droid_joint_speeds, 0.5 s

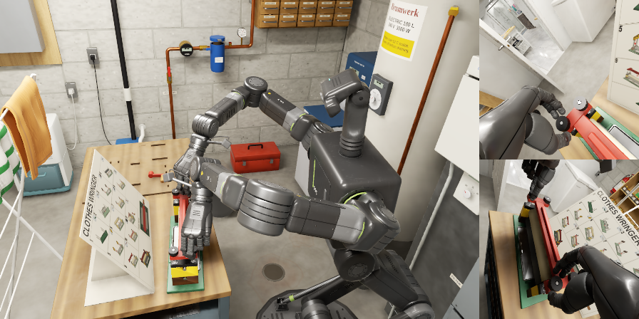R joints 119 52 -111 108 101 -47 3, 489 -148 154, 0 0 -100, 63 78 0, 30, tips 14 24 125, 24 70 126, 7 70 125, -10 41 66, -21 39 60. L joints 123 15 -116 96 95 -102 147, 482 121 154, 0 0 -100, -26 -97 0, 30, tips 15 -24 125, 24 -69 126, 6 -69 125, -10 -40 66, -22 -39 60. Torso joints 239. Base. Camera 443 807 881, -10 -84 -54, -99 10 3

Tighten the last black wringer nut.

[-0.62, -0.17, 0.79, -0.56, 0.56, -0.82, -1.61, 0.93, 0.001, 0.015, 0.000, 0.000, -0.016, 0.000, 0.000, -0.015, 0.000, 0.000, 0.000, 0.000, 0.000, 0.000, 0.000, -0.06, -0.20, -0.15, -0.58, 0.66, -0.22, 0.79, 0.93, 0.000, -0.015, 0.000, 0.000, 0.015, 0.000, 0.000, 0.013, 0.000, 0.000, 0.000, 0.000, 0.000, 0.000, 0.000, -0.003, 0.000, 0.000, 0.000]
